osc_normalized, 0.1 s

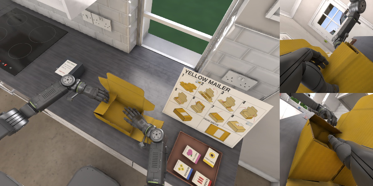R 532 -81 11, 1 48 -88, 38 81 45, 24, tips 45 88 62, 23 121 81, 4 129 86, -15 121 82, -33 103 72. L 544 103 81, 19 -64 -75, -2 76 -65, 51, tips 13 -8 105, 18 -72 105, 3 -71 105, -10 -71 102, -23 -73 91. Base. Camera 290 -220 844, 46 20 -87, 48 -88 5

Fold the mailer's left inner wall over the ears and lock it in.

[0.000, -0.002, 0.000, 0.000, 0.000, 0.000, 0.38, -0.009, 0.002, -0.001, 0.000, 0.000, 0.000, 0.000, 0.000, 0.000, 0.000, 0.000, 0.000, 0.000, 0.000, 0.000, 0.002, -0.007, -0.012, 0.082, -0.061, -0.019, -0.25, 0.000, 0.000, 0.000, 0.000, 0.000, 0.000, 0.000, 0.000, 0.000, 0.000, 0.000, 0.000, 0.000, 0.000, 0.000, 0.000, 0.000, 0.000]
